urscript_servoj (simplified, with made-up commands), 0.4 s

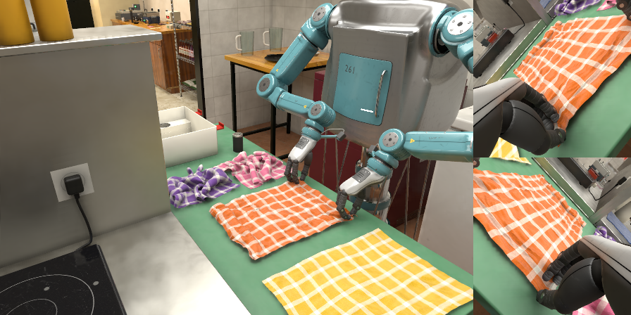R joints 37 26 -91 118 -5 -88 87, 310 -43 15, 1 0 -100, 100 10 1, 14, tips 15 32 124, 21 62 126, 4 62 125. L joints 38 55 -91 127 -4 -65 83, 316 181 14, 1 0 -100, -98 20 -1, 7, tips 16 -37 123, 21 -60 125, 4 -59 125. Torso joints 387. Base. Camera 1001 750 601, -45 -78 -44, -86 51 -3
right: servoj([0.6539, 0.4572, -1.5955, 2.0586, -0.0808, -1.5422, 1.5162])
right: rq_move(217)
right: set_thumb([0.015, 0.032, 0.124])
right: set_index([0.021, 0.062, 0.126])
right: set_middle([0.004, 0.062, 0.125])
left: servoj([0.6635, 0.9685, -1.5855, 2.2211, -0.0751, -1.1316, 1.4417])
left: rq_move(236)
left: set_thumb([0.016, -0.037, 0.123])
left: set_index([0.021, -0.060, 0.125])
left: set_middle([0.004, -0.059, 0.125])
set_torso([0.387])
set_base([0.000, 0.000, 0.0000])

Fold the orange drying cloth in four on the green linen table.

right: servoj([0.6327, 0.4448, -1.5996, 2.0635, -0.0981, -1.5755, 1.5314])
right: rq_move(218)
right: set_index([0.021, 0.061, 0.125])
right: set_middle([0.004, 0.062, 0.126])
left: servoj([0.6466, 0.9887, -1.5910, 2.2339, -0.0940, -1.1232, 1.4478])
left: rq_move(226)
left: set_thumb([0.015, -0.034, 0.124])
left: set_index([0.021, -0.061, 0.126])
left: set_middle([0.004, -0.059, 0.126])
